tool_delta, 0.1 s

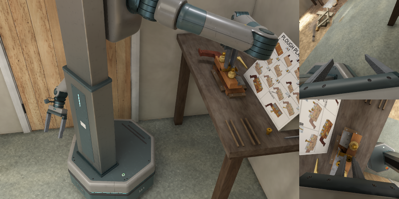R 440 927 1295, 0 100 0, -94 0 -34, 21. L -543 1454 1263, -18 77 -61, -79 26 56, 128. Base. Camera 1845, 2 67 74, 100 -3 0

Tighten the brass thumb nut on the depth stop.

R500500500500500508479 L500500500 B500500500
